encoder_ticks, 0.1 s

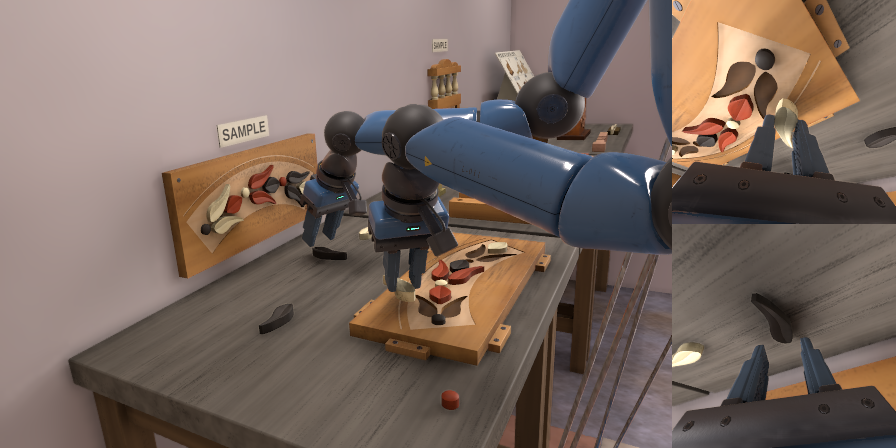R joints -16 18 73 -15 -69 37, 621 -120 44, 42 -14 -90, 31 95 0, 40. L joints -23 -16 116 9 -83 -27, 365 54 64, 22 -27 -94, 77 64 0, 24. Torso joints 746. Base. Camera 68 689 366, 51 -81 -30, -85 -52 -7
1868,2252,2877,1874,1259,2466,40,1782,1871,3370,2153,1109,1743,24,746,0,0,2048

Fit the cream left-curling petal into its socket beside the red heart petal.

1868,2252,2878,1873,1259,2465,40,1778,1855,3378,2184,1102,1648,0,746,0,0,2048
